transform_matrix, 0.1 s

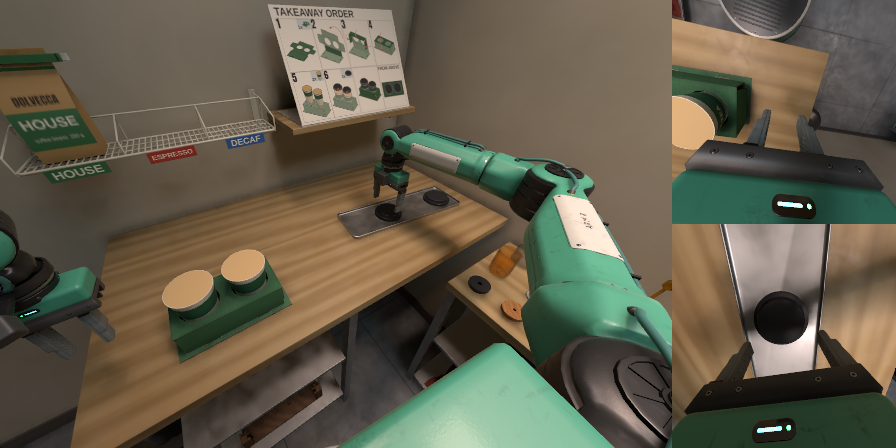R 663 -489 66, -1 0 -100, -99 -12 1, 96. L 460 239 134, -6 0 -100, -11 99 1, 39. Base. Camera 132 -38 516, 70 -34 -63, -44 -90 0
right matrix: 0.123 -0.992 -0.008 0.663 -0.992 -0.123 0.001 -0.489 -0.002 0.008 -1.000 0.066; gripper: 0.096
left matrix: -0.992 -0.109 -0.057 0.460 -0.110 0.994 0.001 0.239 0.056 0.007 -0.998 0.134; gripper: 0.039
base: 0.000 0.000 0.000

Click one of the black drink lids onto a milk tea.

right matrix: 0.123 -0.992 -0.004 0.669 -0.992 -0.123 -0.004 -0.508 0.003 0.004 -1.000 0.060
left matrix: -0.992 -0.109 -0.057 0.460 -0.110 0.994 0.001 0.239 0.057 0.007 -0.998 0.134
